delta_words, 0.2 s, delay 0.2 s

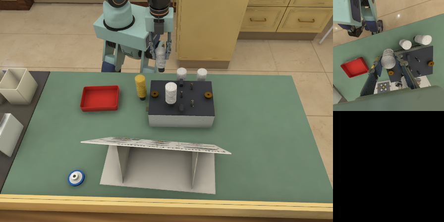R -26 646 709, 0 100 -1, 100 0 -3, 39. Camera 858, 0 83 56, 100 0 0

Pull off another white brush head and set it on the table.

R left 3 down 46 away 3 tipaway 0 close 12
